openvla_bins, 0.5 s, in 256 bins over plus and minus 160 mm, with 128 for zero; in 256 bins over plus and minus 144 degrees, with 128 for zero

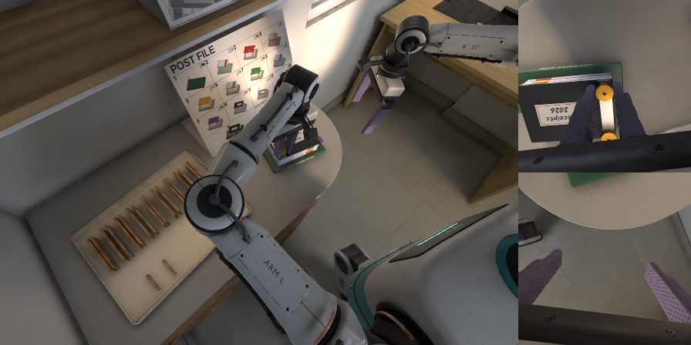R 327 -188 757, -4 45 89, -6 -89 45, 121. L 71 -65 714, -5 45 89, -86 43 -26, 24. Camera 1507, 5 -45 -89

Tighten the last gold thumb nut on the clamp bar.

128 128 128 128 128 128 241 128 128 128 125 154 179 31
